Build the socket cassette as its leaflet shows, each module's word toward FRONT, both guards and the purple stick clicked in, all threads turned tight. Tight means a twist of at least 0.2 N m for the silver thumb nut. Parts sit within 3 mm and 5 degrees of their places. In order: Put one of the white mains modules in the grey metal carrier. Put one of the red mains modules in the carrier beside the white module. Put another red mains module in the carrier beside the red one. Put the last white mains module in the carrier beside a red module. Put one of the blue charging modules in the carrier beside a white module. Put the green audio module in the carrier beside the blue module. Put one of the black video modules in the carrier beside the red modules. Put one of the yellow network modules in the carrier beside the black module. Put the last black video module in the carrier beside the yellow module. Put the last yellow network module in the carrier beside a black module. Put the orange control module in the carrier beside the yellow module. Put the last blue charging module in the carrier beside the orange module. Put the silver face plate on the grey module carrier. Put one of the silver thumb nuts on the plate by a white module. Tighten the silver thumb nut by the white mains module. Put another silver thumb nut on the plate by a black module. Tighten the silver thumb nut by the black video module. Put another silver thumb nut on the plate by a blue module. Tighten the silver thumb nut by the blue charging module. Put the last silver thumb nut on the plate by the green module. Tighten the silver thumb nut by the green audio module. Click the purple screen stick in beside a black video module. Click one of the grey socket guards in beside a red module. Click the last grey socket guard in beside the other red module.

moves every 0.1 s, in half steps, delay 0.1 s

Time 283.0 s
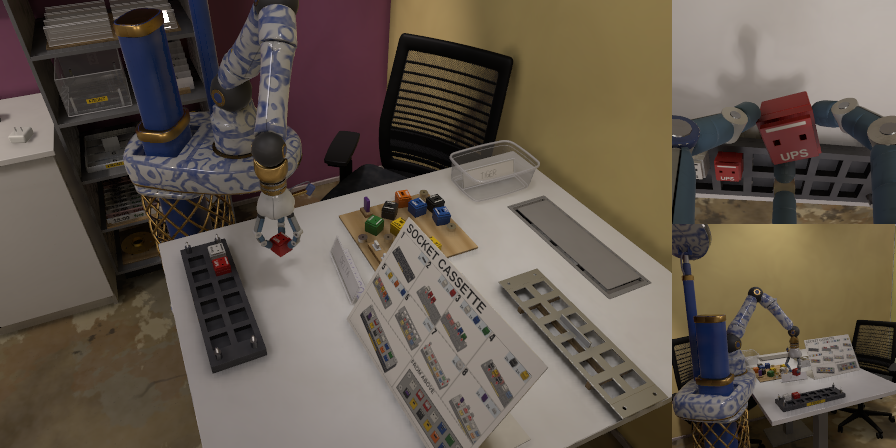C540 R455708480501600499492499400042t500472647i526515646m475515646e464586537

R380516466500538500500
R395528471500534500500
R414544478500528502500
R444552484498520502500
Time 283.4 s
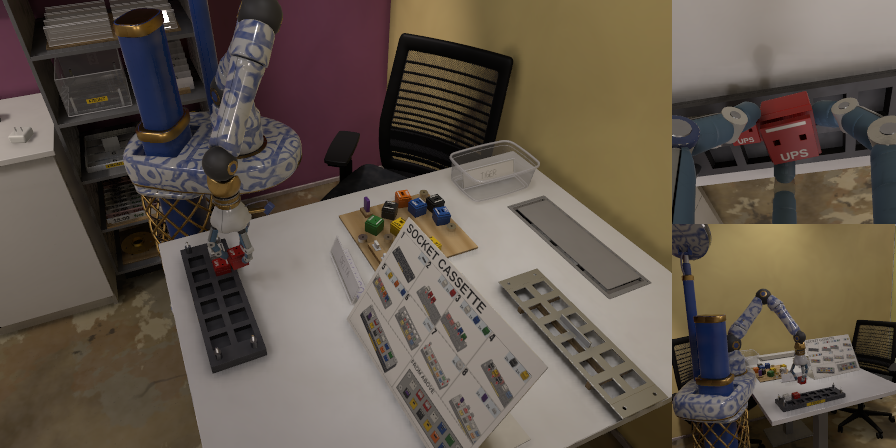C540 R433714474501600499468500405042t500472647i526515646m475515646e457591524

R470556489498512500500
R487546496498506500500
R496532499
R500518500
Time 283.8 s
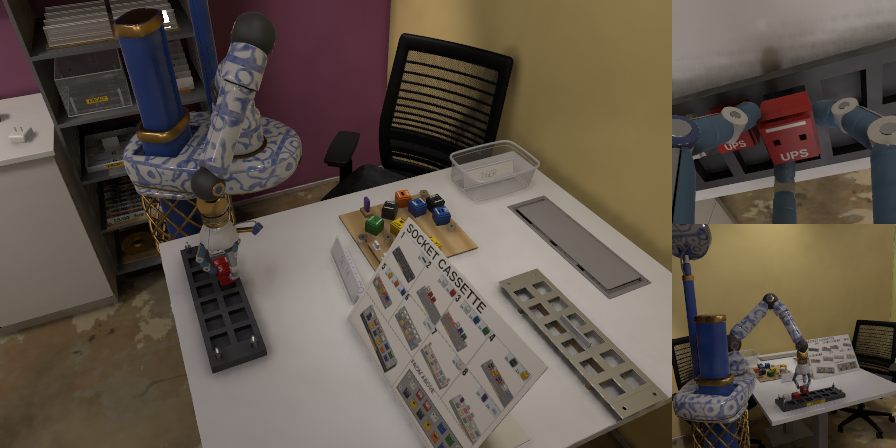C540 R428724473500600499462499408042t500472647i526515646m475515646e455597516

hold
hold
hold
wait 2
R498500500502500500500
